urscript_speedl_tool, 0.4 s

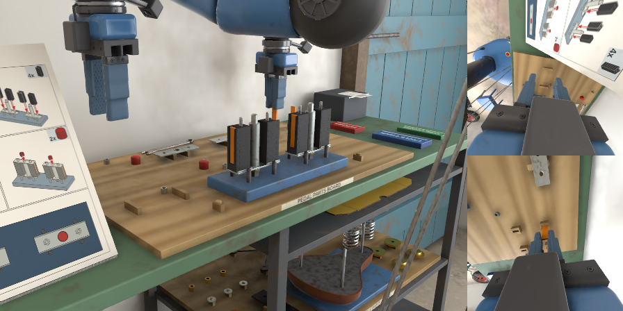R 102 221 1136, 0 100 0, -67 0 74, 14. L -169 130 629, 0 100 1, -67 0 74, 38. Base. Camera 311, 0 30 95, 100 -1 0

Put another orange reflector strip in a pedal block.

speedl(in_tool([0.030, -0.032, -0.222, 0.01, -0.01, 0.15]), a=5) # right
rq_move(226) # right
speedl(in_tool([0.000, 0.000, 0.000, 0.00, 0.00, 0.00]), a=5) # left
rq_move(152) # left
set_base([0.000, 0.000, 0.000])
